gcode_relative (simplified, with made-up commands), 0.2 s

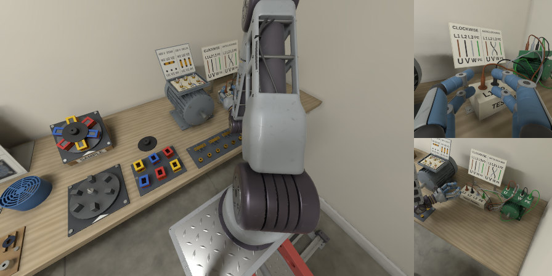R 793 -318 104, 88 -47 3, -47 -88 4, 30, tips 19 -23 147, 18 23 146, -18 24 146, -18 -23 147. Base. Camera 294 148 524, 53 -35 -78, -55 -84 0

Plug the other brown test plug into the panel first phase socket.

G91 G1 X-23.1 Y12.5 Z26.6 A0.0 B0.0 C0.0 S30.6
